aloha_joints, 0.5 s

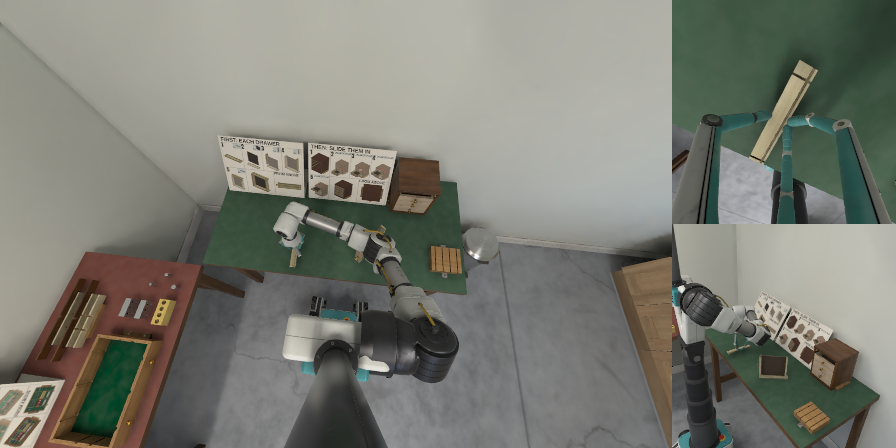R joints 51 -8 -79 71 -132 91 -15, 376 238 31, 0 0 -100, 0 -100 0, 19, tips 0 -27 199, 8 8 196, -3 8 196. Torso joints 480. Base. Camera 36 5 1181, 40 5 -92, 12 -99 0
[0.894, -0.140, -1.376, 1.235, -2.303, 1.584, -0.269, 0.11, 0.000, -0.027, 0.199, 0.008, 0.008, 0.196, -0.003, 0.008, 0.196, 0.480, 0.000, 0.000, 0.000]

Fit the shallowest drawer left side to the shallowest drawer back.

[0.919, -0.138, -1.364, 1.270, -2.281, 1.622, -0.251, 0.02, 0.000, -0.006, 0.193, 0.009, -0.006, 0.194, -0.004, -0.011, 0.192, 0.480, 0.000, 0.000, 0.000]
